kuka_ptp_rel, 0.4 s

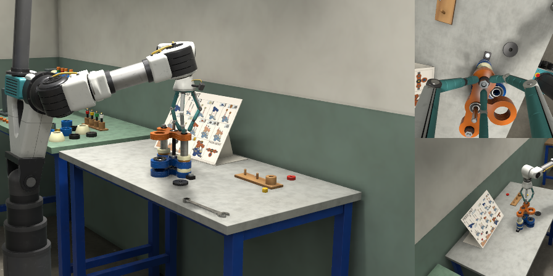R joints 115 31 -98 101 106 -88 -98, 605 -80 187, 1 0 -100, -97 23 -1, 25, tips 0 -19 199, 17 10 199, -17 9 199. Torso joints 280. Base. Camera -711 -2015 644, 58 79 -21, 81 -59 1

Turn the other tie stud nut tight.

PTP_REL {A1 -3.41, A2 0.32, A3 3.97, A4 -0.58, A5 -1.80, A6 -2.66, A7 -48.04}
GRIP(25.0)
SET_torso({t1 2.0})
